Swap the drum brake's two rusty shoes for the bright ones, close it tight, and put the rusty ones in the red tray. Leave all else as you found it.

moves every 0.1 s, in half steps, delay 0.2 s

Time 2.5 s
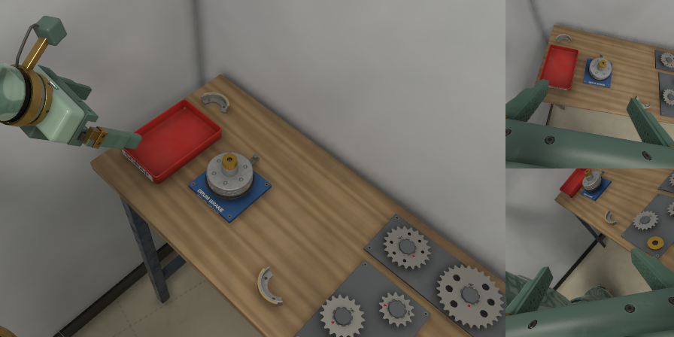C555 R520656266466562570594529520110e570672185 L451639364548576544565502424110e366639334

L552508464492546491500e509510511
L557506460490548487500e513514516
L559500455489548481500e513514514
L560490452488548472500e509514511
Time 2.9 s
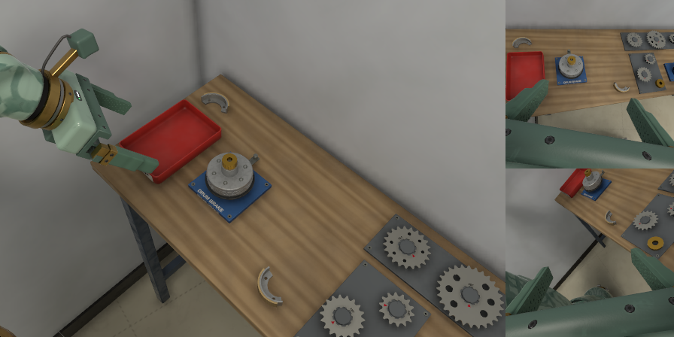C555 R520656265466562570594529520110e570672185 L463641356564574520536494407110e368641337

L560480452488548466500e512514512
L559468455488544462500e512512512
L557458460485538456500e514514513
L554446468480532450500e515520515
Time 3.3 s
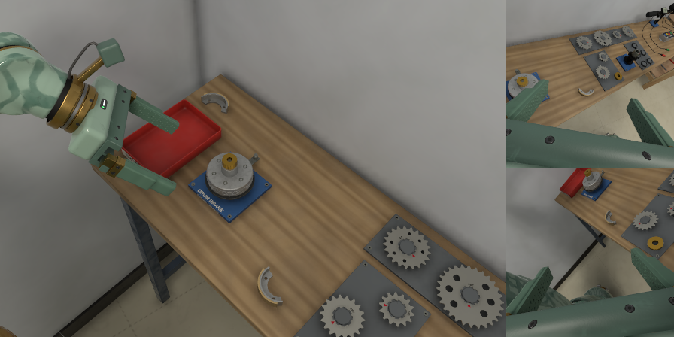C555 R520656266466562570594529520110e569672185 L476638346581557488498481402110e371644340

L549438483479524446500e514520513
L545432503478512444500
L541430524475502443500
L536432548474492444500
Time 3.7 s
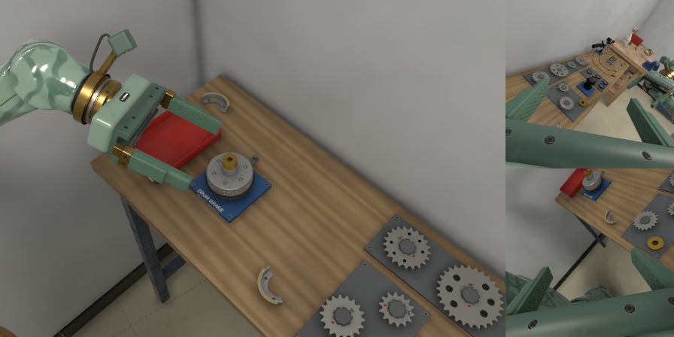C555 R520656265466562570594529520110e569672185 L488623342593514465470472409110e375648343

L532442573472480449500
L527454593470468456500
L523472610472458464500
L521496619472450475500e516518511
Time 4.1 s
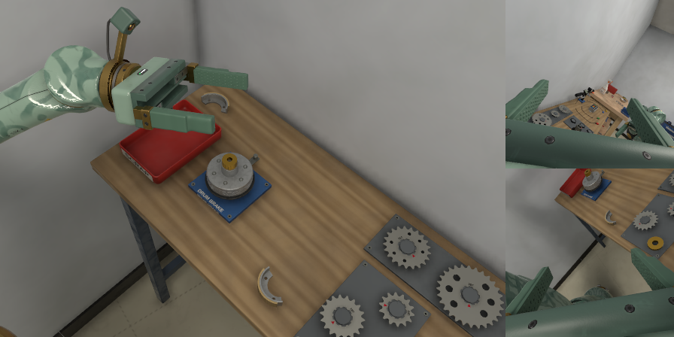C555 R520656266466562570594529520110e569672185 L494613356595478479472465410110e378653346

L517520626473446488500e517518510
L512546623475444502500e519520509
L510574613477444518500e519520509
L506598595477450534500e517516508
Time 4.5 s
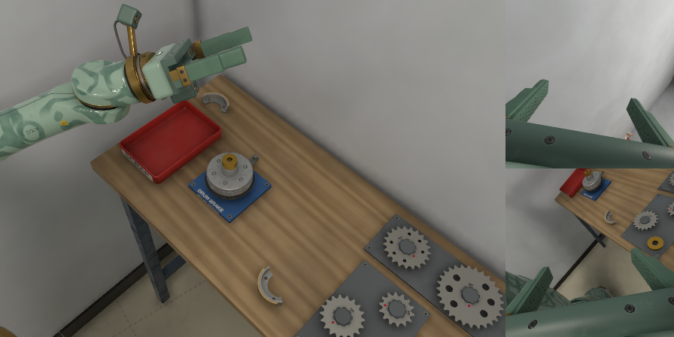C555 R520656266466562570594529520110e569672185 L498617383592468522503450414110e382657348

L505622572479460548500e518518507
L503638549480470559500e518516507
L499648522481482567500e521514508
L494648501483496573500e524514509
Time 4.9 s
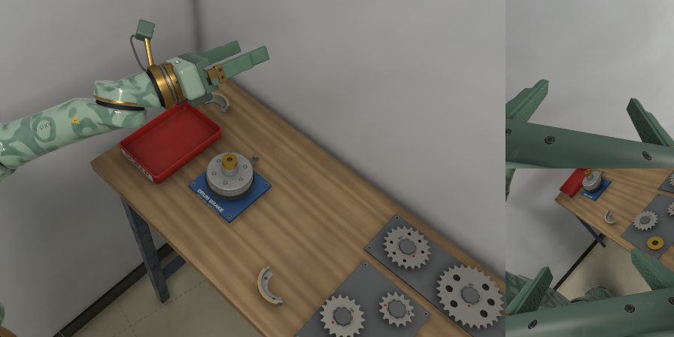C555 R520656265466562570594529520110e569672185 L499647400584510553550448431110e386661349

L489644485484508574500e528516510
L486628473486518574500
L483610466487528571500
L483590466489536566500
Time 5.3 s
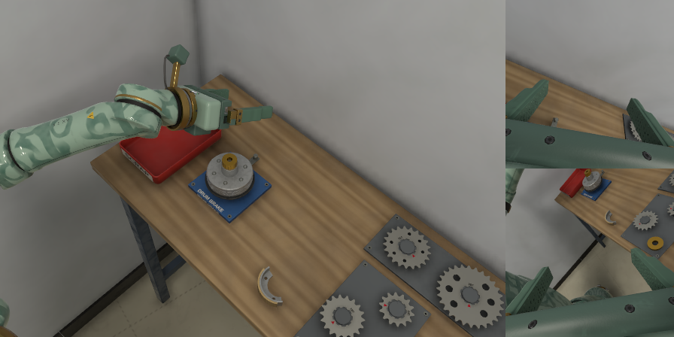C555 R520656265466562570594529520110e569672185 L497677397568559543566475429110e392664351

L484572468490540559500
L486554471492544553500
L487538475495546548500
L489524479497548543500
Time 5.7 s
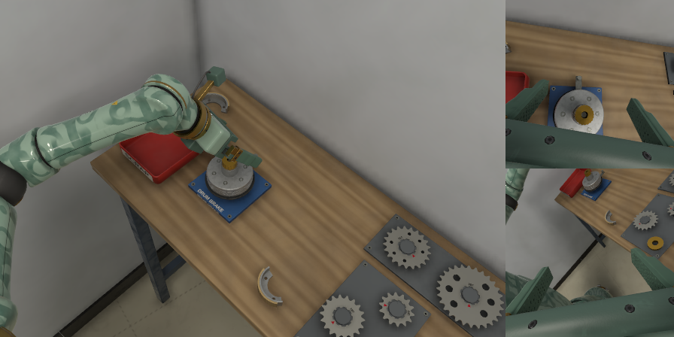C555 R520656266466562570594529520110e569672185 L494691391549584523550494414110e402666354

L488512483499550538500e550484511
L490502487499548533500e545476509
L492494491500546530500
L494488492500544526500
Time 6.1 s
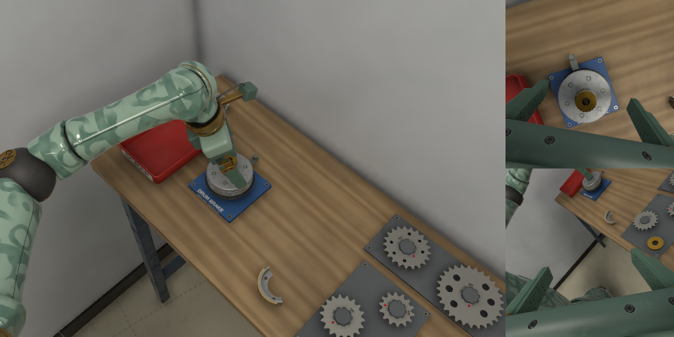C555 R520656266466562570594529520110e570672185 L492694387525597506511503401110e413664356

L495486493499542522500
L494484496500538520500
L496482500501534517500
L496484500501530513500
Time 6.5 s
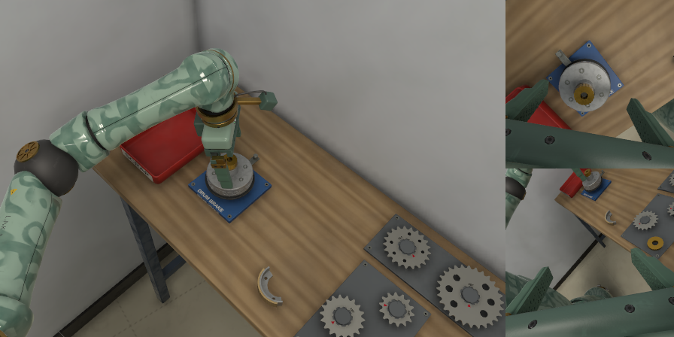C555 R520656266466562570594529520110e569672185 L491691386509600500479502402110e422660357

L497484499500524511500
L496486502501520508500
L498488501501516506500
L497494499500510504500
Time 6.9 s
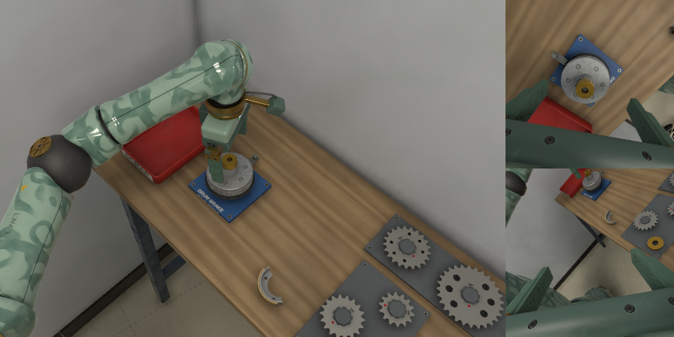C555 R520656266466562570594529520110e569672185 L490688386502600500463501407110e427657357

L500496500
hold
hold
hold
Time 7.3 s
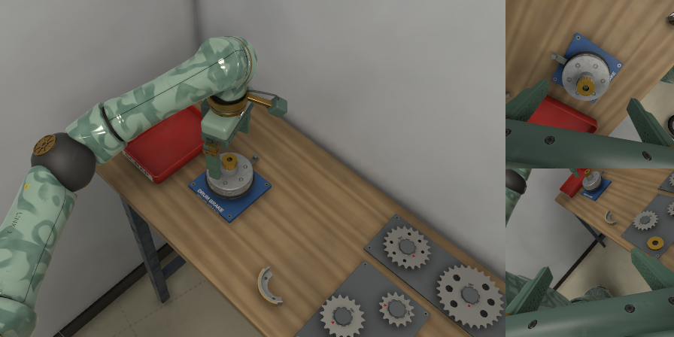C555 R520656266466562570594529520110e569672185 L490687386500600500459500409110e428656357

hold
L497498499
L497498497
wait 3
L500514504501496502460
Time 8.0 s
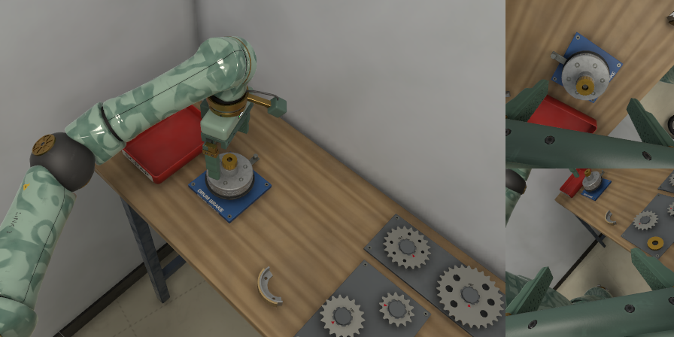C555 R520656266466562570594529520110e569672185 L490687386500600500459500409110e428656357

L499530509501494502460
L499534509500496500460
L498532505502496499466
L499526503
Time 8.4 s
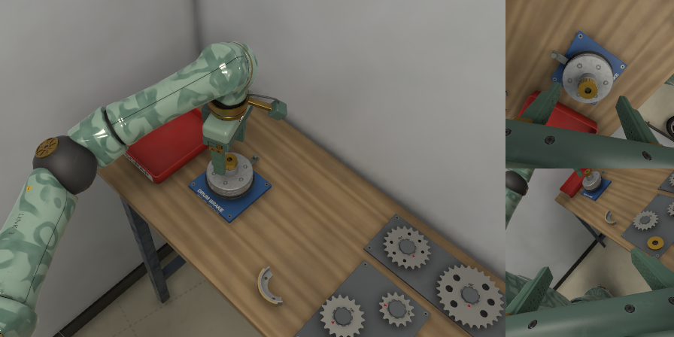C555 R520656266466562570594529520110e569672185 L490693388499600500461500408068e428659357

L498520501
hold
hold
L499498498
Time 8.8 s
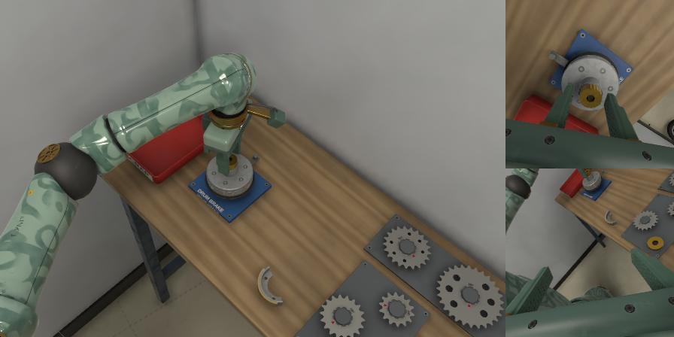C555 R520656266466562570594529520110e569672185 L490697388500600501462500407043e427662356

hold
L500500500500500500460
L500500500500500500460
L499498498500500500460
L498498501500500500490
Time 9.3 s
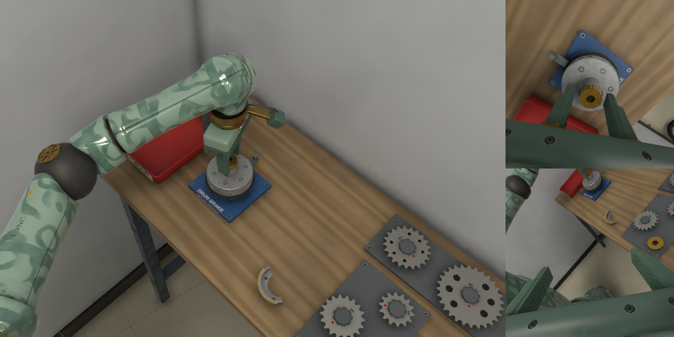C555 R520656265466562570594529520110e569672185 L490697388500600500462500407028e427662356

L498498501500492500490
L498498501500452500490
L498498501498410501500
L498498501498392501500
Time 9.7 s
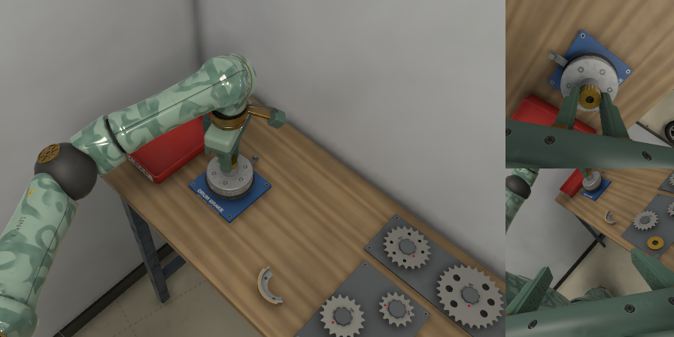C555 R520656265466562570594529520110e569672185 L490697388500600501486501401028e427661356

L498498501498388501500
L498498501498388501500
L498498501498388501500
L498498501498388501500e494476501
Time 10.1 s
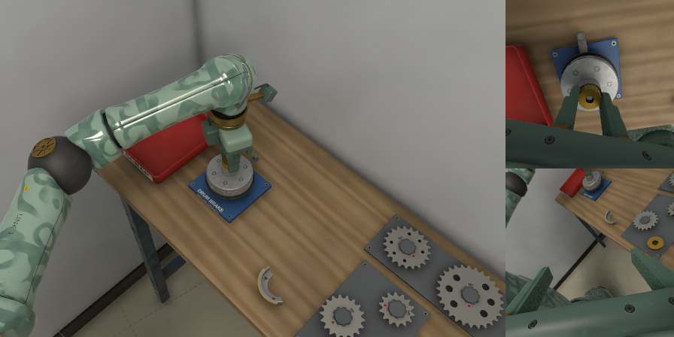C555 R520656265466562570594529520110e569672185 L490697388500600500565501424028e426657357

L498498501498388501500
L498498501498388501500
L498498501500388500500
L498498501501388502500
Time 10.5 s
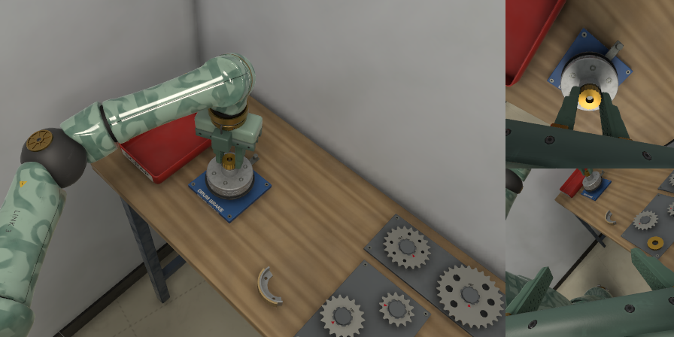C555 R520656265466562570594529520110e569672185 L490697388500600500600500499028e425653357

L500498500499388503500
L500498500498388501500
L500498500498390501500
L500498500498390501500e499478498
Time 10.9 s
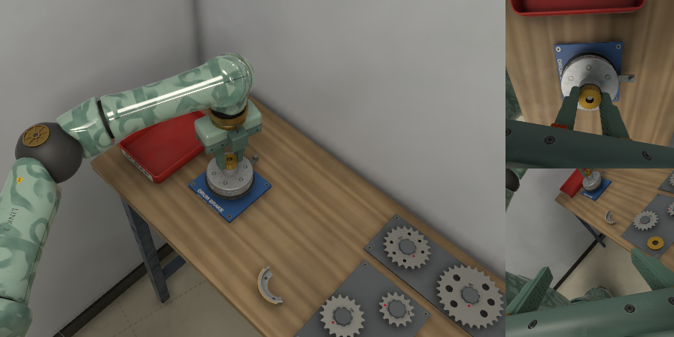C555 R520656265466562570594529520110e569672185 L490697388500600500574500568028e424650357

L500498500498388501500
L500498500498388501500
L500498500496388502500
L500498500496390502500
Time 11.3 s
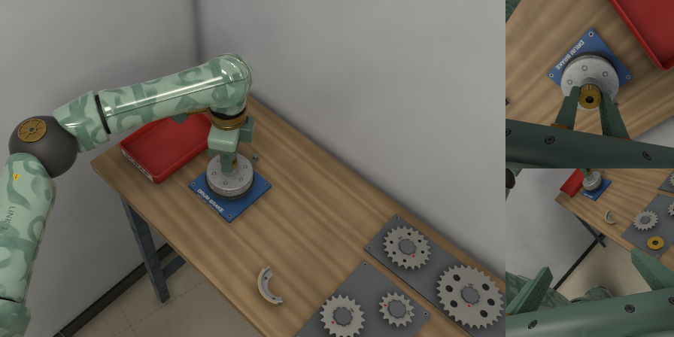C555 R520656265466562570594529520110e569672185 L490697388500600501498499600028e424646357

L500498500498390501500
L500498500498388501500e500478496
L500498500498388501500
L500498500498388501500
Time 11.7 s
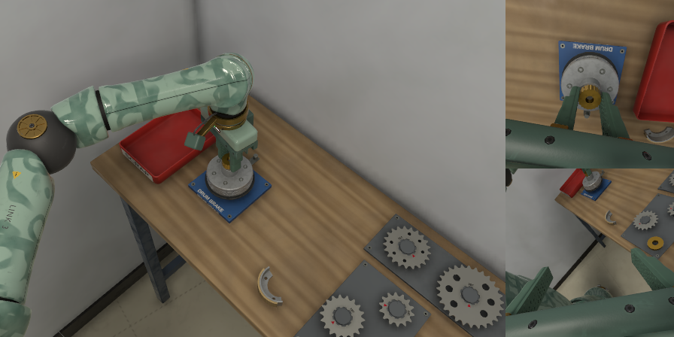C555 R520656265466562570594529520110e569672185 L490697388499600500424499564028e424642356

L500498500500390500500
L500498500500390500500
L500498500498388501500
L500498500498388501500e507476495
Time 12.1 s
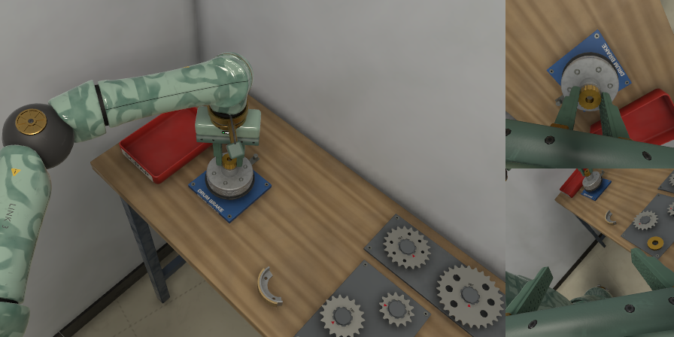C555 R520656265466562570594529520110e569672185 L490697388500600500401500485028e424638355

L500498500498388501500
L500498500499390503500
L500498500499398503500
L500498500498436501500
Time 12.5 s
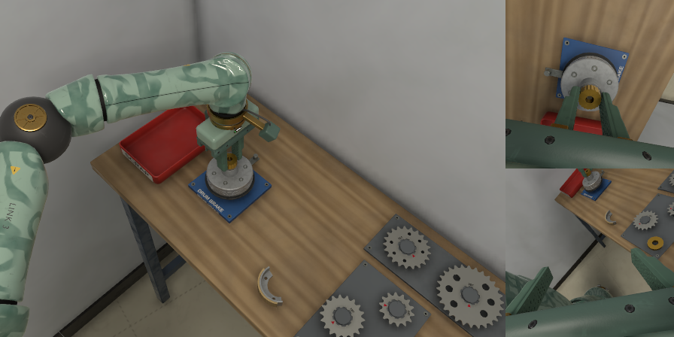C555 R520656265466562570594529520110e570672185 L490697388500600501454500411028e425634354

L500498500498478501500
hold
L500498500500500500500
hold
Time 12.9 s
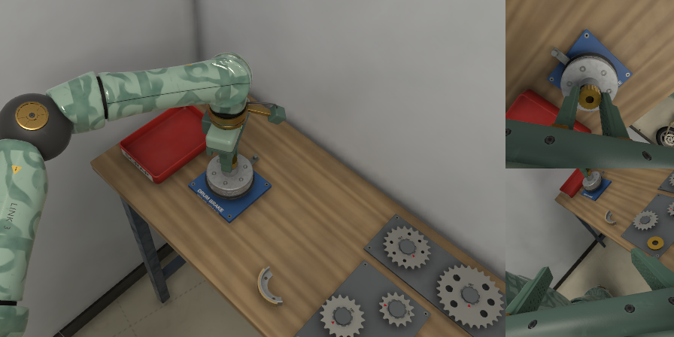C555 R520656265466562570594529520110e570672185 L490697388500600501473500404028e426632354

hold
L500498500500502500515
hold
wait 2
L499500498500506500500
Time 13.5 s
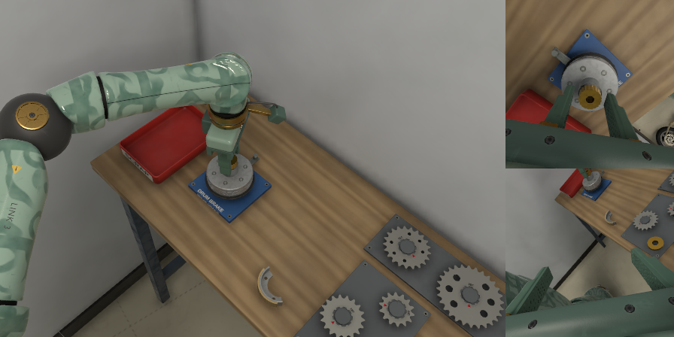C555 R520656266466562570594529520110e570672185 L490697388500600501472500404043e426632354

L499500498500530500500
L499498498500560500500
L498498501500584500500e496510502
L498500501502600499500
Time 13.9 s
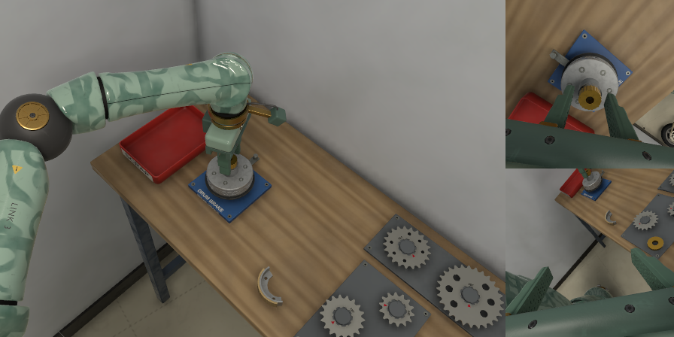C555 R520656266466562570594529520110e570672185 L490697388499600500457500410043e426634354

L499500498501608497500
L499500498500610500500
L498500501502610499500
L498498501502608499500
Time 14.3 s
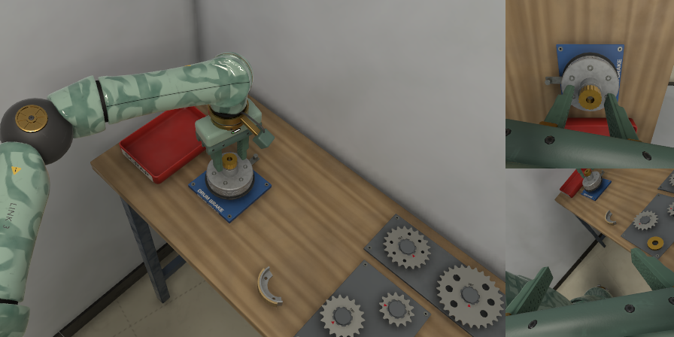C555 R520656266466562570594529520110e569672185 L490697388500600500406500465043e425638355

L499498498500608500500
L499500498500608500500e501512502
L500500500502608499500
L499498498501610497500
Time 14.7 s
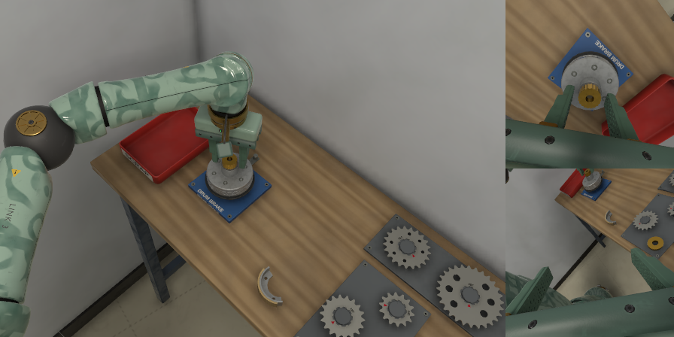C555 R520656266466562570594529520110e569672185 L490697388499600500416499555043e424641356

L497498499500610500500
L498500501502608499500
L500500500502608499500
L499498498502610499500e501512502
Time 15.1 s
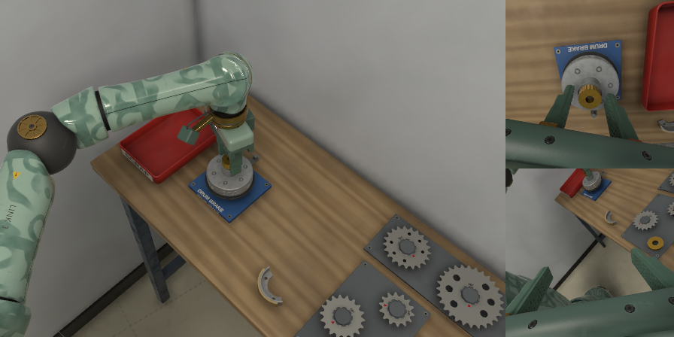C555 R520656266466562570594529520110e570672185 L490697388500600500485500599043e424645357

L499498498502610499500
L499498498500608500500
L500500500500608500500
L500500500501610497500
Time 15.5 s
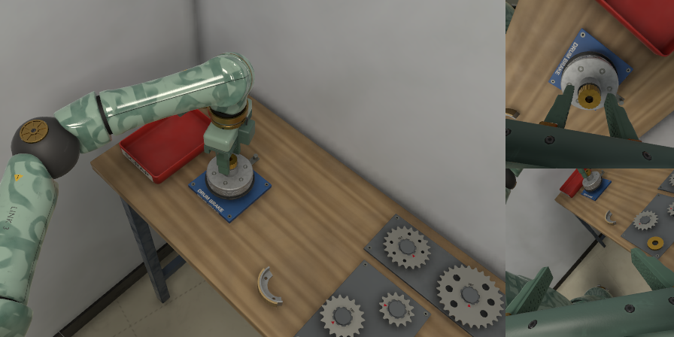C555 R520656265466562570594529520110e570672185 L490697388500600501555500584043e424649357

L497498499501610497500
L497498499502608499500e500510500
L500500500502608499500
L500498500502608499500
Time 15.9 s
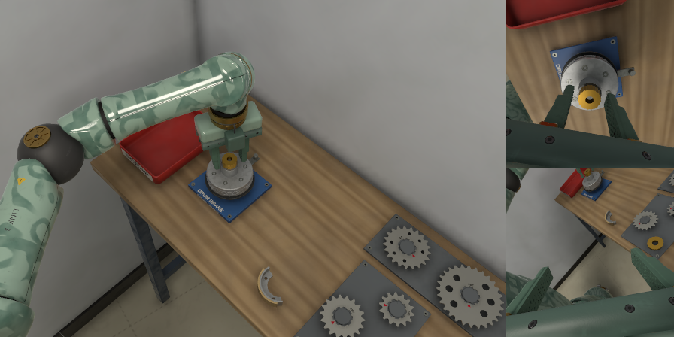C555 R520656266466562570594529520110e570672185 L490697388500600500599500515043e425652357

L499500498502610499500
L499500498502610499500
L500498500500608500500
L500498500500608500500
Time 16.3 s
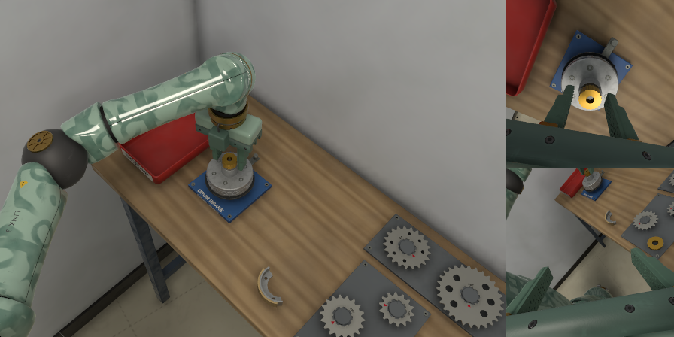C555 R520656266466562570594529520110e570672185 L490697388500600500577500437043e425656357

L499500498502610499500
L497500499501606497500
L498498501500592500500e504508498
L500498500500574500500
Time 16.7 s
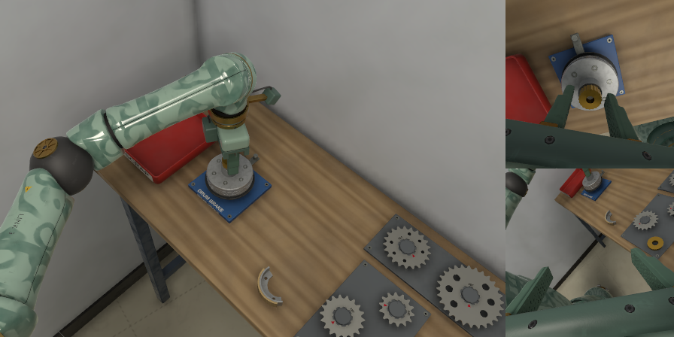C555 R520656265466562570594529520110e570672185 L490697388500600500496500400043e427660357

L499498498500542500500
L499500498
hold
hold
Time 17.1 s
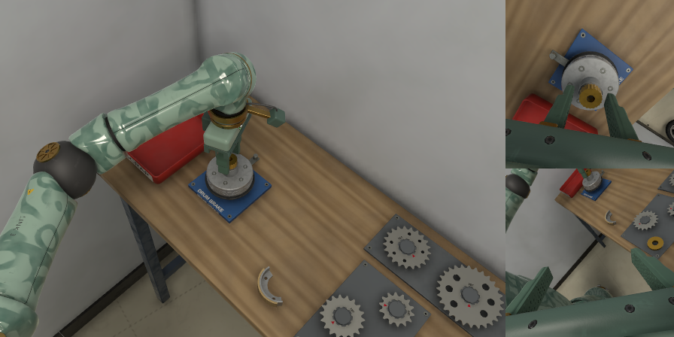C555 R520656266466562570594529520110e569672185 L490697388499600500462500408043e427661356

L499498498500500500460
L499498498500500500460
L500498500500500500471
hold
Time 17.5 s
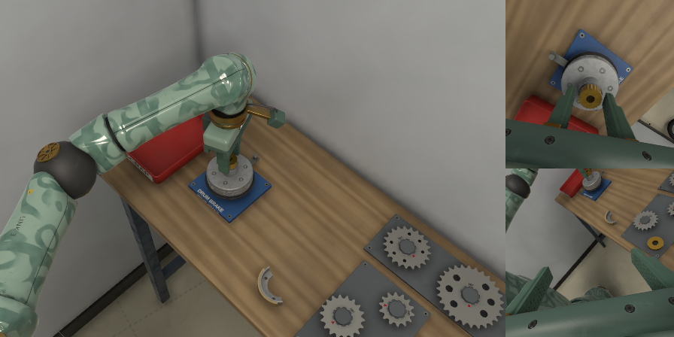C555 R520656265466562570594529520110e569672185 L490697388499600500462500408029e427661356

L500498500500492500500
L500498500500452500500
L500498500500410500500
L500498500500392500500
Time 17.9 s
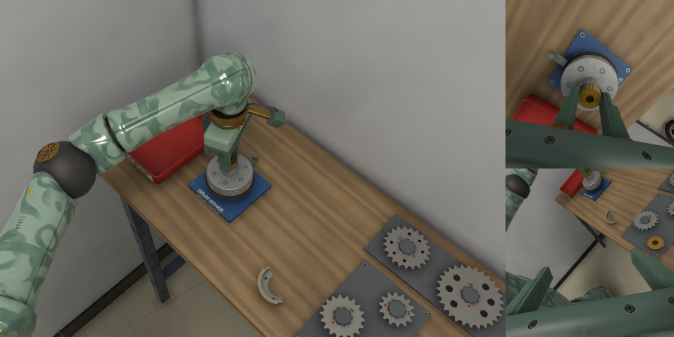C555 R520656265466562570594529520110e569672185 L490697388499600500486500401029e427660357

L500498500500388500500
L498498501498388501500
L498498501498390501500
L500498500498390501500
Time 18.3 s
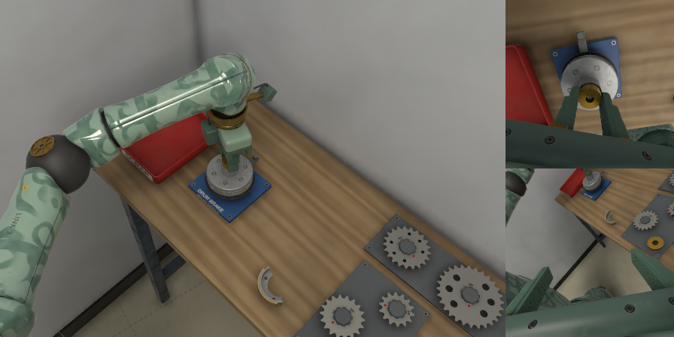C555 R520656265466562570594529520110e569672185 L490697388500600500556501417029e425657357

L501498502498388501500
L501498502498388501500
L499498503500388500500
L498498501500388500500
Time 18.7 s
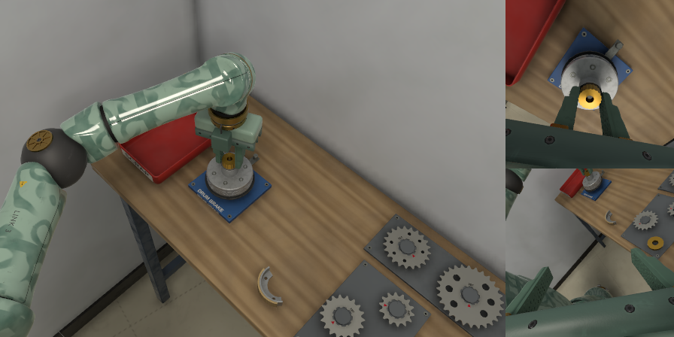C555 R520656265466562570594529520110e569672185 L490697388500600500600500498029e425653357

L498498501501388502500
L498498501499390503500e499476498
L498498501498390501500
L498498501498388501500
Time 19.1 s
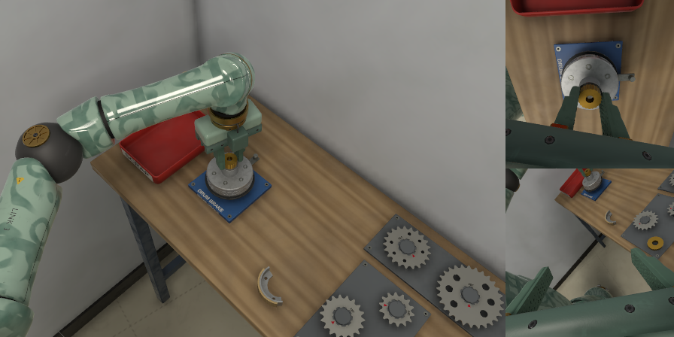C555 R520656265466562570594529520110e569672185 L490697388500600500575500566029e424649357

L500498500499388503500
L500498500499388503500
L500498500498390501500
L500498500498390501500
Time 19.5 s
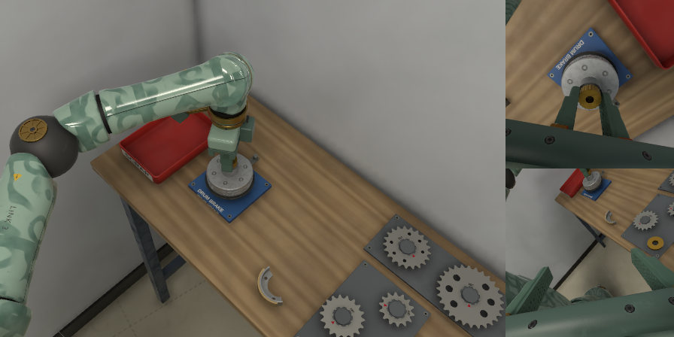C555 R520656265466562570594529520110e569672185 L490697388500600501488499599028e424646357

L500498500498388501500
L500498500498388501500e503478497
L500498500498388501500
L500498500497390499500
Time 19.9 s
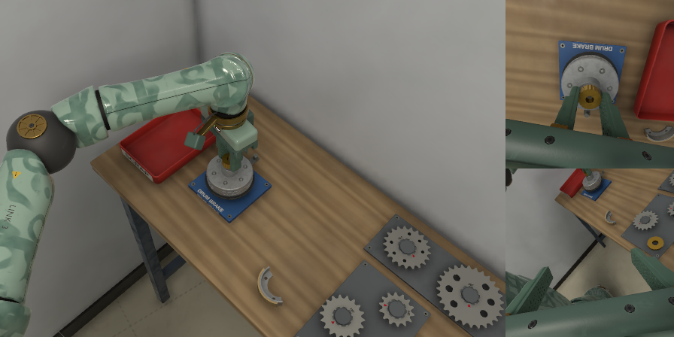C555 R520656265466562570594529520110e570672185 L490697388499600501424499565028e424642356

L500498500497390499500
L500498500498388501500
L500498500500388500500e502476495
L500498500500390500500
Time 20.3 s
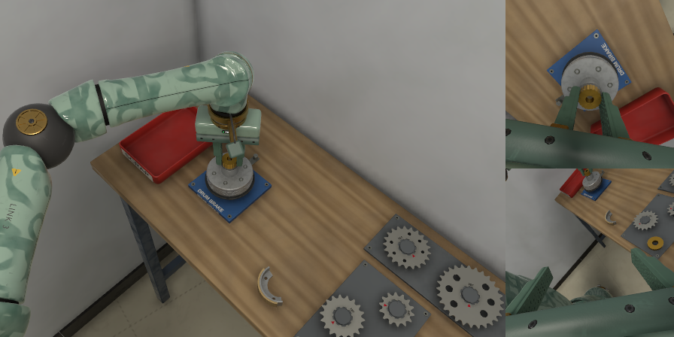C555 R520656265466562570594529520110e570672185 L490697388499600500401499486028e425638355

L500498500498390501500
L500498500498388501500
L502498499499396503500
L500498500501436502500
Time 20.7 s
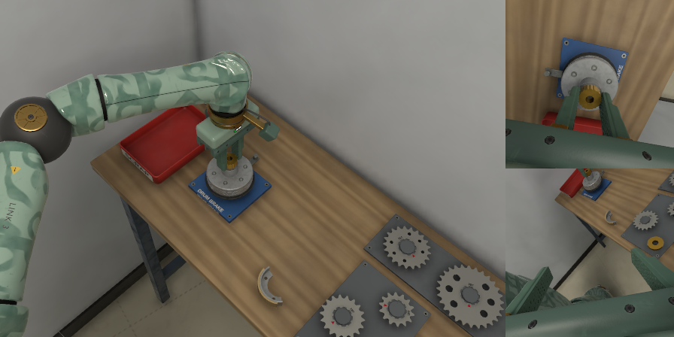C555 R520656265466562570594529520110e569672185 L490697388500600500446500416028e425634354

L500498500500478500500
hold
hold
L502498499500502500515
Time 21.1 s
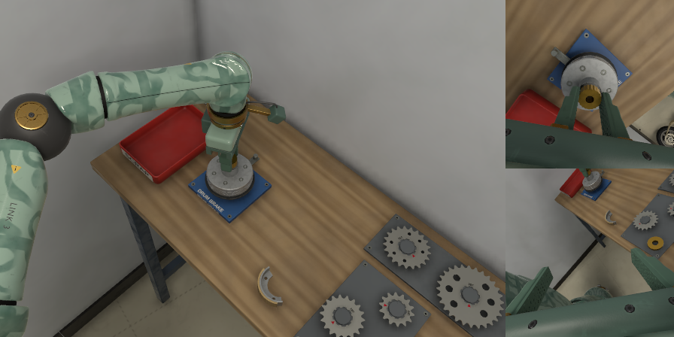C555 R520656265466562570594529520110e569672185 L490696388500600500472500404028e426632354

hold
hold
hold
L497498499500516500500
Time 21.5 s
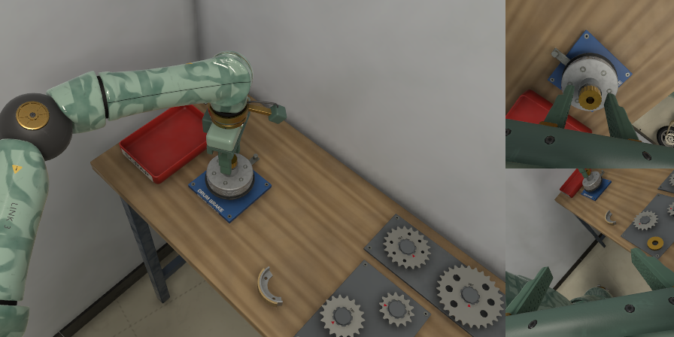C555 R520656266466562570594529520110e569672185 L490696388500600500471500404043e426632354

L497500499500544500500
L499500498500574500500e496508502
L500500500502596499500
L500498500502606499500
